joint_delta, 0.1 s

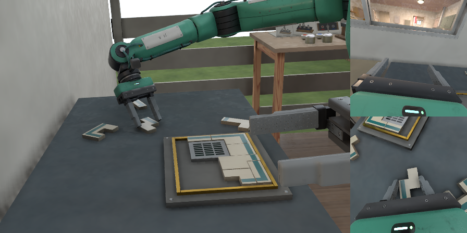R joints 79 32 -92 60 -58 86 -105, 665 -187 23, -37 47 -80, 78 63 0, 58. L joints -13 29 43 142 -133 54 -1, 460 474 256, 100 4 -7, 4 -100 -7, 110. Torso joints 591. Base. Camera 539 797 414, 4 -93 -36, -100 -3 -5

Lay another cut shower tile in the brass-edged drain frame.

R511506504514502506516489 B500500500
